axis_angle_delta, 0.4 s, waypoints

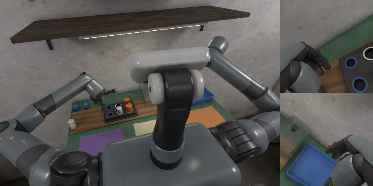R 499 -344 291, 0 0 -100, 100 0 0, 96, tips 17 -13 122, 29 106 124, 6 107 125, -18 107 121. L 592 170 126, 1 0 -100, -97 -23 -1, 49, tips 17 -14 124, 26 -79 125, 6 -79 125, -13 -40 66. Base. Camera -110 88 715, 78 -18 -61, -25 -97 -4

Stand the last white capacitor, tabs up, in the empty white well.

right position: 0.0 0.0 0.0
left position: -1.2 15.6 0.1; rotation: -0.02 -0.03 1.00 5.8; gripper: 5.2; thumb: 0.0 0.2 0.0; index: 0.0 -0.2 0.0; middle: 0.0 -0.1 0.0; ring: 0.0 0.0 0.0
base: 0.0 0.0 0.0
